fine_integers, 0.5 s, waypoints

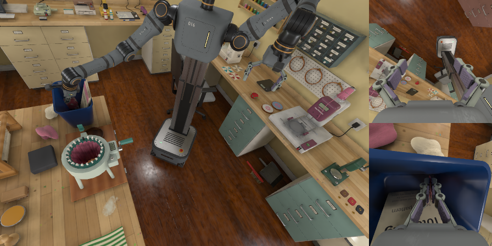R 544 -585 979, 4 -46 -89, -65 -68 33, 3. L 402 337 1393, 0 0 -100, 0 -100 0, 106. Camera 1027 166 1756, -64 -7 -77, -32 93 18
54371,-58541,97855,25282,-9222,2726,282,40193,33748,139309,31405,-3,-6,10600

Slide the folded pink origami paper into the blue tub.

54616,-58302,97839,25327,-9260,2778,2954,40201,33735,139309,31401,-2,9,10600
